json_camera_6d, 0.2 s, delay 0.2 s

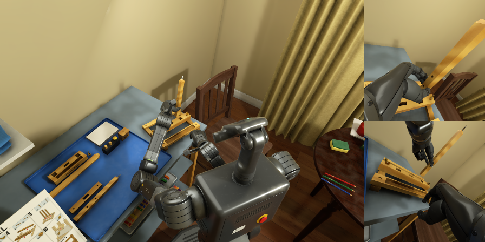R 56 110 1405, -18 33 93, -20 -93 29, 13, tips 15 28 124, 15 66 125, 6 44 75, -10 40 66, -21 39 60. L -27 -80 1445, 63 -6 78, 66 57 -49, 14, tips 15 -33 124, 24 -61 125, 8 -62 125, -10 -43 56, -22 -42 51. Base. Camera 1137, 7 -69 -72
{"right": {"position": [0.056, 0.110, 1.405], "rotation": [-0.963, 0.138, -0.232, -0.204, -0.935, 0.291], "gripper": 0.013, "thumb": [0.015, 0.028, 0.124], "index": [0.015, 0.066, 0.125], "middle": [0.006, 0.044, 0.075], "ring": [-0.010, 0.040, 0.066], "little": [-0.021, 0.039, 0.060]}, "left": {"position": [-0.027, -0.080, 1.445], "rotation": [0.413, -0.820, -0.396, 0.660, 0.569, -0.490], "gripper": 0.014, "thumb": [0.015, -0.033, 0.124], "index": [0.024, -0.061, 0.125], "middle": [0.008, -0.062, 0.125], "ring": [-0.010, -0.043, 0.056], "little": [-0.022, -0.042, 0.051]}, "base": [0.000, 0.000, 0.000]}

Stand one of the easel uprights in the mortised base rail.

{"right": {"position": [0.056, 0.110, 1.405], "rotation": [-0.963, 0.138, -0.232, -0.204, -0.935, 0.291], "gripper": 0.013, "thumb": [0.015, 0.027, 0.124], "index": [0.015, 0.067, 0.125], "middle": [0.006, 0.044, 0.074], "ring": [-0.010, 0.040, 0.066], "little": [-0.021, 0.039, 0.060]}, "left": {"position": [-0.007, -0.073, 1.466], "rotation": [0.389, -0.812, -0.435, 0.653, 0.576, -0.492], "gripper": 0.000, "thumb": [0.018, -0.054, 0.117], "index": [0.022, -0.051, 0.122], "middle": [0.006, -0.052, 0.121], "ring": [-0.010, -0.044, 0.056], "little": [-0.022, -0.042, 0.051]}, "base": [0.000, 0.000, 0.000]}
